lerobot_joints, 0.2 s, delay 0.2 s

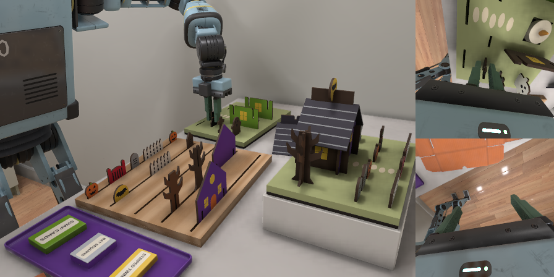R joints 68 102 -48 119 -81 90 -160, 310 -507 1057, 0 0 -100, 0 -100 0, 110. L joints 91 88 -104 119 74 -64 130, 312 452 848, 0 0 -100, 100 9 0, 18. Torso joints 476. Base. Camera 1026 -334 1235, -63 67 -40, 74 67 -5
{"right_j1.pos": 68.0, "right_j2.pos": 102.3, "right_j3.pos": -47.8, "right_j4.pos": 119.0, "right_j5.pos": -81.5, "right_j6.pos": 89.6, "right_j7.pos": -160.4, "right_grip.pos": 100, "left_j1.pos": 90.6, "left_j2.pos": 88.3, "left_j3.pos": -104.2, "left_j4.pos": 119.1, "left_j5.pos": 73.5, "left_j6.pos": -63.6, "left_j7.pos": 130.1, "left_grip.pos": 17, "t1.pos": 476.1, "forward.pos": 0.0, "left.pos": 0.0, "turn_left.pos": 0.0}

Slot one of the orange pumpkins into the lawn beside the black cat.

{"right_j1.pos": 68.0, "right_j2.pos": 102.3, "right_j3.pos": -47.9, "right_j4.pos": 119.0, "right_j5.pos": -81.5, "right_j6.pos": 89.5, "right_j7.pos": -160.4, "right_grip.pos": 100, "left_j1.pos": 92.1, "left_j2.pos": 90.0, "left_j3.pos": -101.9, "left_j4.pos": 121.4, "left_j5.pos": 75.2, "left_j6.pos": -67.1, "left_j7.pos": 129.2, "left_grip.pos": 17, "t1.pos": 476.2, "forward.pos": 0.0, "left.pos": 0.1, "turn_left.pos": 0.0}
